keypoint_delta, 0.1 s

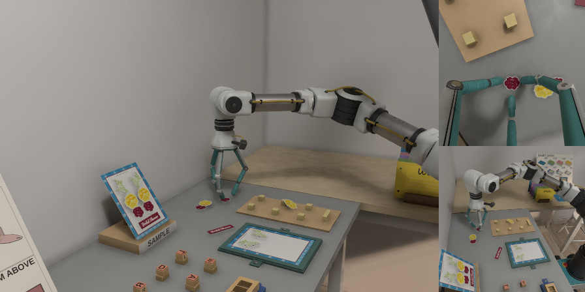R 12 437 1136, 0 100 0, -98 0 -18, 37, tips 0 -25 199, 22 13 199, -22 12 200. Base. Camera 464, 0 24 97, 100 1 0

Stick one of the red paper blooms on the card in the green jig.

R500514500504501502495501500t500500500i500500500m499500500
